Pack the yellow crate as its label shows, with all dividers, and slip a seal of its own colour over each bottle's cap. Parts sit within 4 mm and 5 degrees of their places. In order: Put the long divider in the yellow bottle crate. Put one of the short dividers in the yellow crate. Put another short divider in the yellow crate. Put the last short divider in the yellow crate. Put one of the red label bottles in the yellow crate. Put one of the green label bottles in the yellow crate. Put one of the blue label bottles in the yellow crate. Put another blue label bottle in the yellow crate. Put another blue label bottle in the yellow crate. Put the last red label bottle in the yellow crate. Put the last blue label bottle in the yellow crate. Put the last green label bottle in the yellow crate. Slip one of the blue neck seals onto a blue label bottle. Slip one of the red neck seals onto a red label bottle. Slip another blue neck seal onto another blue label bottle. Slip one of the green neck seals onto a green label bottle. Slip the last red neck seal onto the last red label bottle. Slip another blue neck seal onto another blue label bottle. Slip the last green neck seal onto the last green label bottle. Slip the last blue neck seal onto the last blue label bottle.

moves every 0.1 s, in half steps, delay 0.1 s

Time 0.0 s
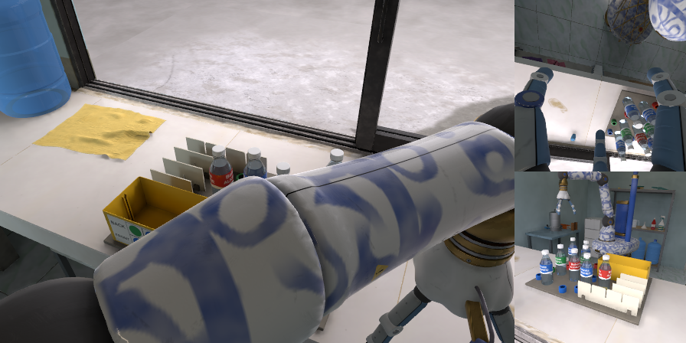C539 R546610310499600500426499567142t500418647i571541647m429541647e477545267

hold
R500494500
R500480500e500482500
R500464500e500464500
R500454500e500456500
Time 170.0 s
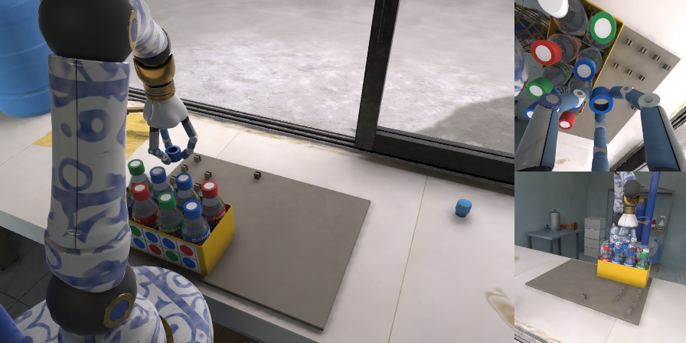C539 R446632430500600501551499586031t500477646i522513646m481511646e453535356

R406470459498492501500
R408482460499494502500
R417496463499494502500
R443514474
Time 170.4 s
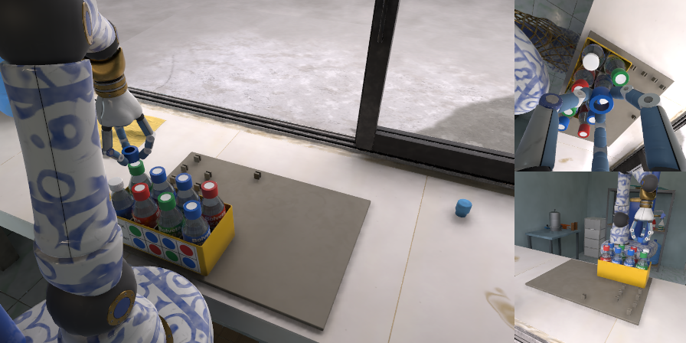C539 R423626420500600500546500589031t500477646i522513646m481511646e443532347

R467528486499496502500
R487520496
hold
R500500500500500500500
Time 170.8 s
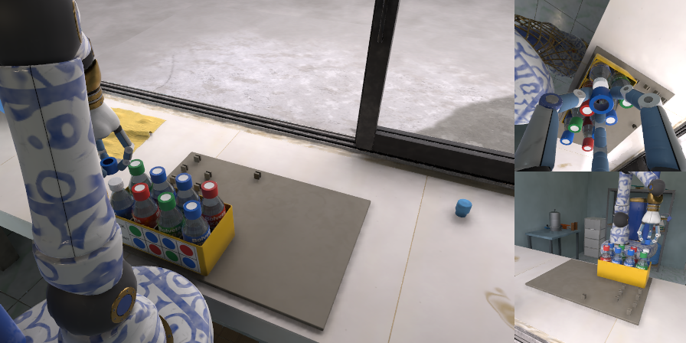C539 R417630417500600500544500590031t500477646i522513646m481511646e443532348

hold
hold
R502516499
R502532499499500502500
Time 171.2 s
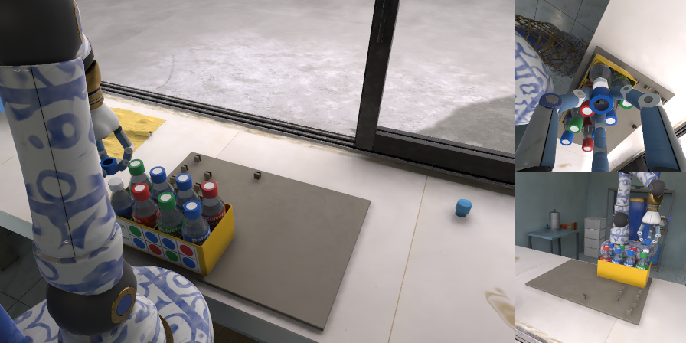C539 R417631417500600500544500590031t500477646i522513646m481511646e443532349

R502534501
R502530501e514506517
R501526498
R501522498
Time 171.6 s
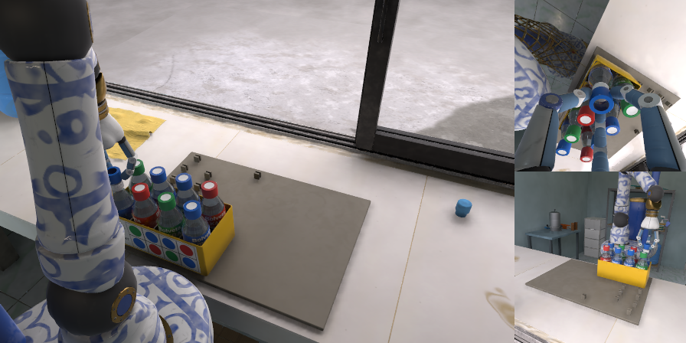C539 R417637417499600499544501590031t500477646i522513646m481511646e445534352

R500520500
R500518500
R500512500
R500508500
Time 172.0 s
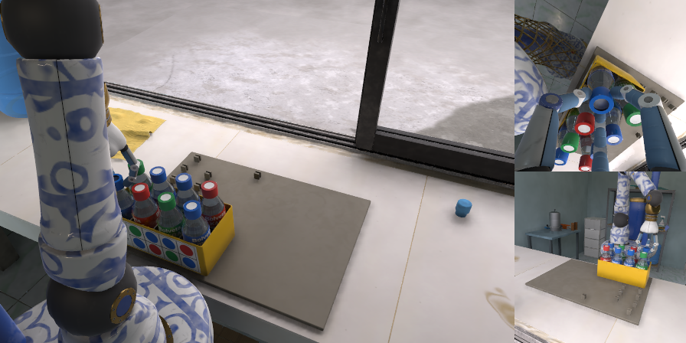C539 R417642417499600499544501590031t500477646i522513646m481511646e446535355

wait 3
R500500500t500504499i494497498m505497498
R500502500t500501500i499500500m501500500
Rt500499500i501500500m499500500
R500494500t500498500i502501500m499501500
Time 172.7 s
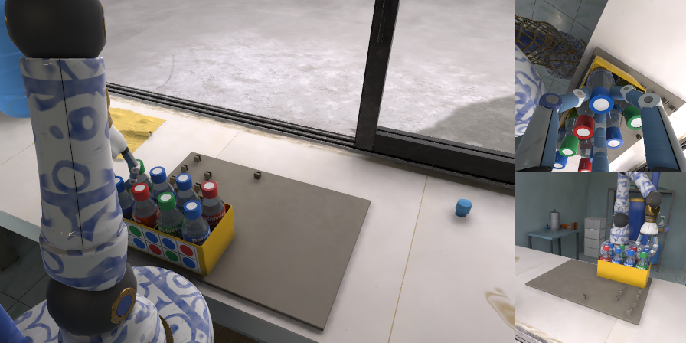C539 R417643417499600500544501590033t500477647i522513647m480512647e446535355

R500476500t500498500i502501500m498501500
R504452499t500497500i502501500m498501500
R518430497t500492500i507504500m492505500
R533416495t500487500i511506500m488507500
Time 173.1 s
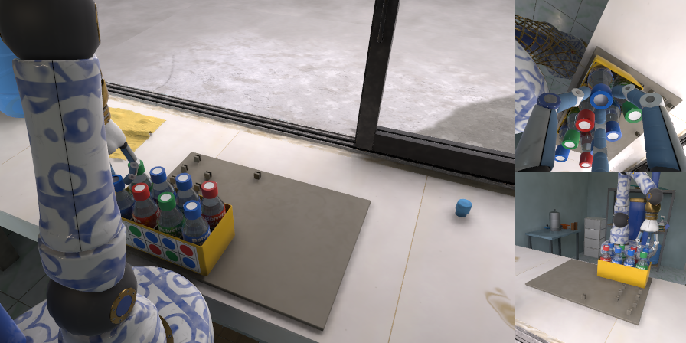C539 R418636417499600500544501590038t500474647i525514647m478513647e444533349

R548414494t500485500i513507500m486508500
R561420491i508505500
R569430492i504502500
R569440492
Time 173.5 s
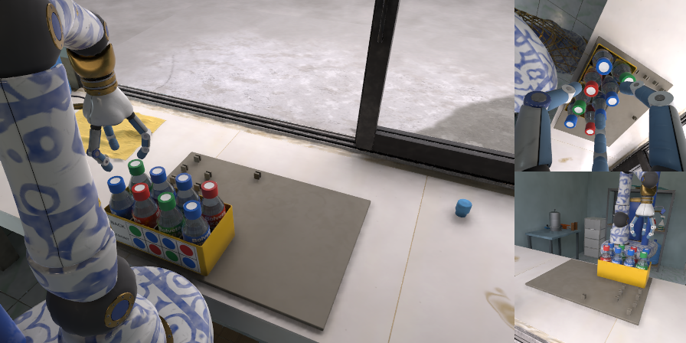C539 R427620415499600500544501590066t500459647i536521647m465520647e440531339

R559462493
R543484494
R524496497
hold
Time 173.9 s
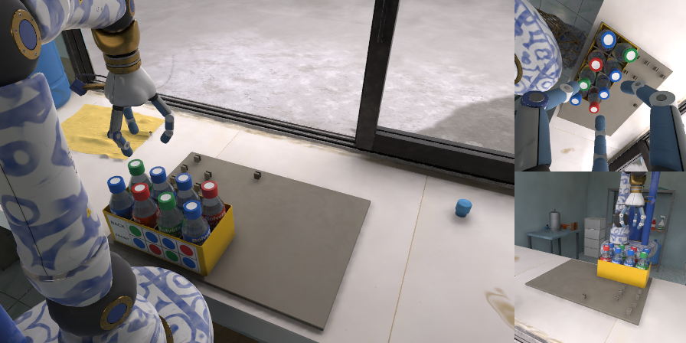C539 R440611414498600500544501590070t500457647i537521647m463521647e438530334

hold
hold
hold
hold
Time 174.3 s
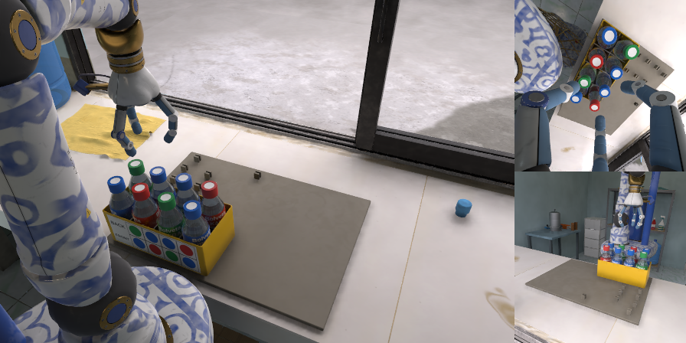C539 R441611414499600500543501590070t500457647i537521647m463521647e438530334

hold
hold
hold
hold
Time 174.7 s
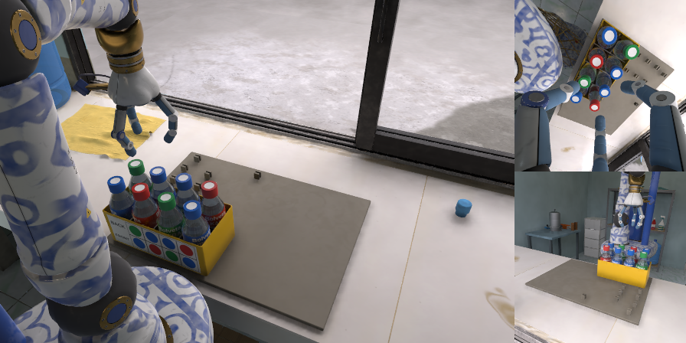C539 R441611414499600500543501590070t500457647i537521647m463521647e438530334

hold
hold
hold
hold
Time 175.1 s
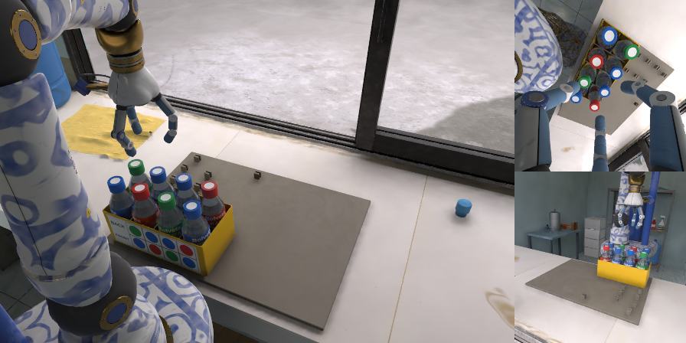C539 R441611414499600500544501590070t500457647i537521647m463521647e438530334

done
